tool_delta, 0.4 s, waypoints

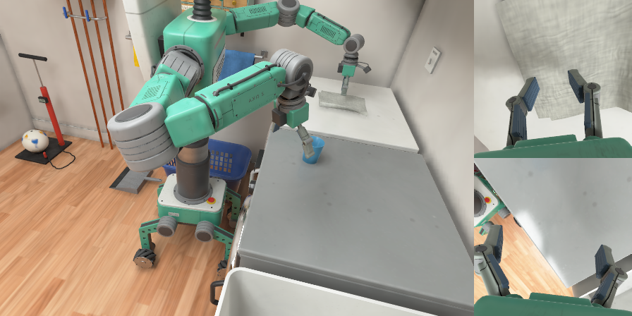R 179 436 660, 22 97 14, 55 0 -84, 116. L 555 563 1328, 8 100 -3, -30 0 -95, 45. Base. Camera 1455, 5 60 80, 100 -7 0

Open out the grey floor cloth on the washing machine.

R499500500499500500500 L503498528500501500499 B500500500
